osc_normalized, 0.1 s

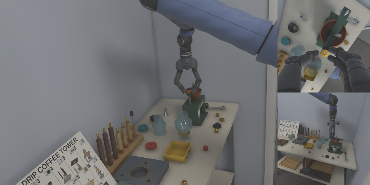R 422 -847 990, -1 0 -100, -100 -2 1, 28, tips 0 -26 177, 15 25 179, -15 24 179. Base. Camera 506 687 1620, 11 -92 -37, -99 -6 -13

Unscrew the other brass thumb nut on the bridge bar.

[-0.002, -0.003, 0.000, -0.002, 0.006, -0.301, 0.60, 0.000, 0.000, 0.000, 0.000, 0.000, 0.000, 0.000, -0.008, -0.002, 0.000, 0.000, 0.000]
